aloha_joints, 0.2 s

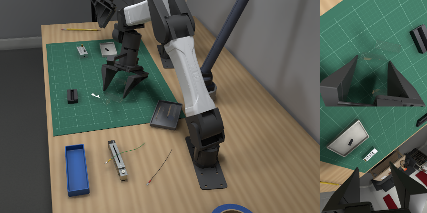R joints -27 -18 126 47 61 -5, 316 -339 118, 55 27 -79, 13 90 41, 75. L joints 67 42 76 73 108 -58, 288 -13 25, 22 28 -93, 80 -60 0, 75. Camera 314 953 660, -15 -80 -58, -99 14 6
[1.171, 0.731, 1.321, 1.277, 1.886, -1.017, 1.00, -0.465, -0.314, 2.192, 0.820, 1.057, -0.087, 1.00]

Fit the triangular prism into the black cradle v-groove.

[1.168, 0.737, 1.340, 1.253, 1.886, -1.021, 1.00, -0.465, -0.314, 2.192, 0.820, 1.057, -0.087, 1.00]
